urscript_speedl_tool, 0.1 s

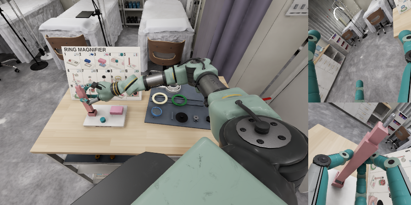R -322 467 447, -96 28 -1, -1 1 100, 14, tips 0 -21 147, 8 9 144, -8 9 144. L -515 302 -203, -41 10 91, 90 19 39, 142, tips 0 82 147, 71 -41 147, -71 -41 147. Base. Head -40 49. Camera 1423, 0 75 66, 100 0 0

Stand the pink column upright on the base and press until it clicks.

speedl(in_tool([-0.010, 0.006, 0.002, 0.31, -0.01, -0.18]), a=5) # right
rq_move(255) # right
set_thumb([0.000, 0.000, 0.000]) # right
set_index([0.014, 0.007, 0.002]) # right
set_middle([-0.018, 0.009, 0.004]) # right
speedl(in_tool([0.000, 0.000, 0.000, 0.00, 0.00, 0.00]), a=5) # left
rq_move(0) # left
set_thumb([0.000, 0.000, 0.000]) # left
set_index([0.000, 0.000, 0.000]) # left
set_middle([0.000, 0.000, 0.000]) # left
set_base([0.000, 0.000, 0.00])
set_head([0.00, 0.00])
